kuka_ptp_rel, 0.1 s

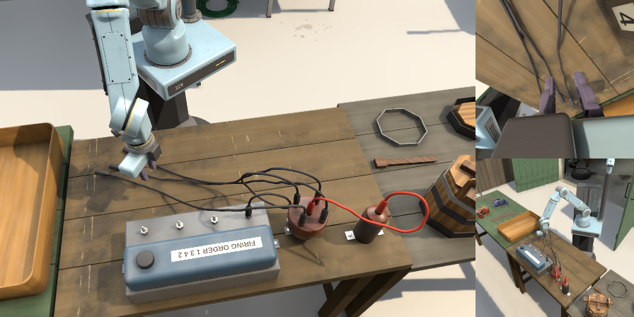R joints 48 38 10 106 -13 38 -73, 455 -322 108, 9 2 -100, 43 -90 2, 28. Torso joints 529. Base. Camera 1018 -512 923, -44 38 -82, 66 76 0

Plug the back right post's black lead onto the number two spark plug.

PTP_REL {A1 -1.95, A2 0.06, A3 -3.09, A4 0.29, A5 -3.31, A6 1.66, A7 0.94}
